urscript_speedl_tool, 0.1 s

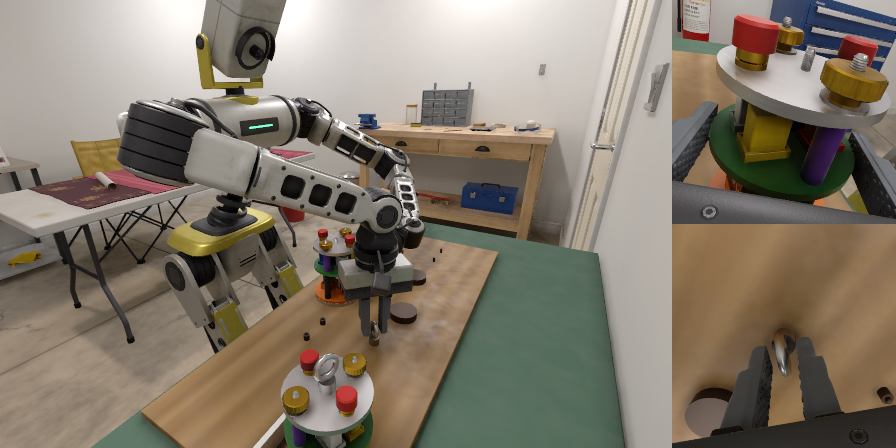R 56 377 485, 0 100 0, -98 0 -22, 20. L -4 339 640, -83 9 -56, -56 0 83, 94. Base. Camera 424, -1 36 93, 100 2 0

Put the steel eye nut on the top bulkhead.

speedl(in_tool([0.000, 0.000, 0.000, 0.00, 0.00, 0.00]), a=5) # right
rq_move(255) # right
speedl(in_tool([0.000, 0.000, 0.000, 0.00, 0.00, 0.00]), a=5) # left
rq_move(59) # left
set_base([0.000, 0.000, 0.00])
